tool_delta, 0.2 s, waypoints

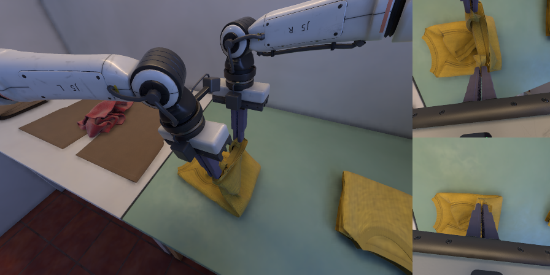R 98 340 344, 13 99 -4, 85 -13 -52, 4. L 20 340 220, 31 95 7, 82 -23 -52, 4. Base. Head 3 45. Camera 1260, 0 71 71, 100 0 0

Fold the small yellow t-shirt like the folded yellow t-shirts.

R500478514499501500496 L497476511497500499502 B500500500 E500500
